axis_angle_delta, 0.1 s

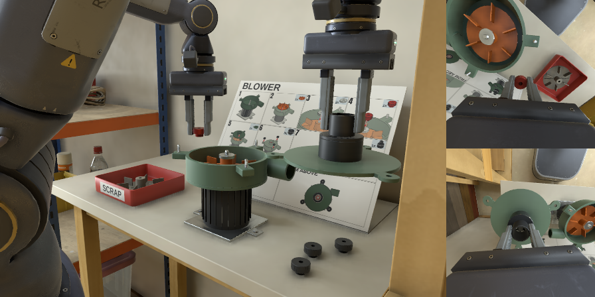R 469 -339 227, 0 0 -100, -20 98 0, 35. L 498 -6 172, 0 0 -100, -54 84 0, 25. Base. Camera -8 -564 304, 70 68 -23, 69 -72 0

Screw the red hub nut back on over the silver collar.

right position: 0.0 0.0 0.1; rotation: -0.30 -0.92 0.26 0.1; gripper: 2.5
left position: -0.9 -3.8 0.7; rotation: 0.00 0.00 1.00 26.0; gripper: 0.1
